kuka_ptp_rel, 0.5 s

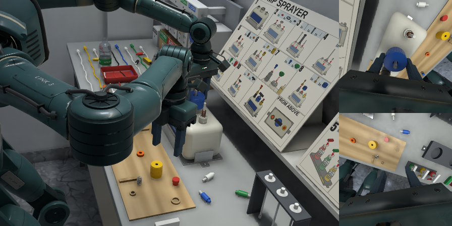R joints 94 65 -95 118 -89 88 -159, 395 -273 186, -1 -1 -100, 53 -85 0, 52. L joints 98 -9 -119 40 118 -77 148, 577 -28 161, 0 1 -100, -97 -24 0, 57. Torso joints 408. Base. Camera 120 -933 689, 33 80 -50, 94 -35 7

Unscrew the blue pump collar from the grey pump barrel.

R: PTP_REL {A1 -0.10, A2 -0.05, A3 -0.06, A4 -0.11, A5 -0.08, A6 -0.10, A7 -0.05}
L: PTP_REL {A1 0.35, A2 -0.97, A3 -2.40, A4 -1.04, A5 2.32, A6 0.42, A7 12.21}
L: GRIP(49.3)
